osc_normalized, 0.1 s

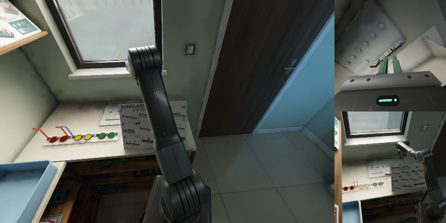R 642 326 231, 0 0 -100, -33 -94 0, 13. Base. Head 12 42. Camera -86 20 781, 72 16 -67, 21 -98 0

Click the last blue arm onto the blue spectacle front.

[0.002, -0.014, -0.011, 0.000, 0.000, 0.167, 0.76, 0.000, 0.000, 0.000, 0.000, 0.000]
